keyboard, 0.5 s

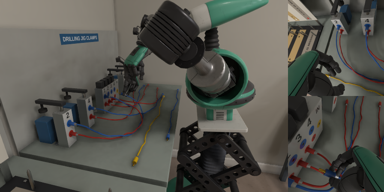R -119 347 964, -40 88 -27, 25 38 89, 8, tips 14 34 124, 24 58 126, 5 57 125, -10 42 56, -22 41 51. L -31 184 692, 20 96 19, 84 -27 47, 25, tips 15 -27 124, 24 -66 125, 6 -67 125, -10 -40 66, -22 -39 60. Base. Camera 1310, 0 35 94, 100 0 0

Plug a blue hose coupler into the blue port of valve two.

R> a32 f9 w5 q1 x8 L> x1
